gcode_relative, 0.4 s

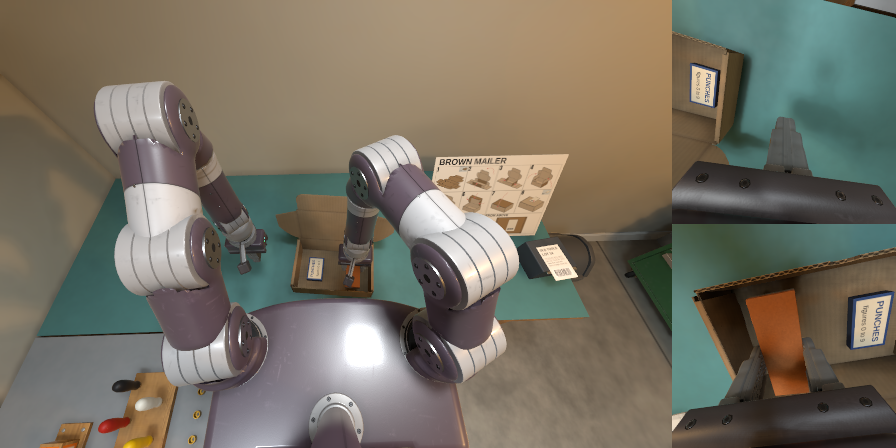R 315 -65 831, 4 0 -100, 10 100 0, 45. L 323 223 912, 0 0 -100, 0 100 0, 0. Base. Head -2 60. Camera 10 0 1626, 50 -2 -86, -3 -100 0

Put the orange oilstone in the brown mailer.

T1 G91 G1 X2.8 Y-0.4 Z-47.4 A-0.2 B-0.3 C-0.1 S56.0
T2 G91 G1 X0.2 Y-0.4 Z0.1
